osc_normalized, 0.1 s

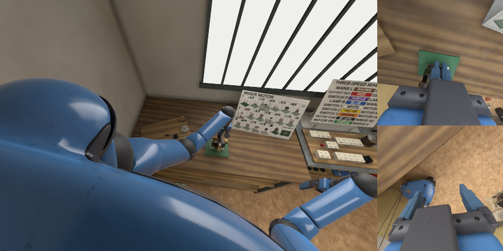R 452 -441 202, 0 0 -100, 0 -100 0, 94. L 579 77 112, 0 0 -100, 40 -92 0, 7. Base. Head 30 58. Camera 90 34 922, 46 27 -85, 50 -87 0

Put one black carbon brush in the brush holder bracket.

[0.000, 0.000, 0.000, 0.000, 0.000, 0.000, -1.00, -0.008, -0.005, -0.008, 0.000, 0.000, 0.000, 1.00, 0.000, 0.000, 0.000, 0.000, 0.000]
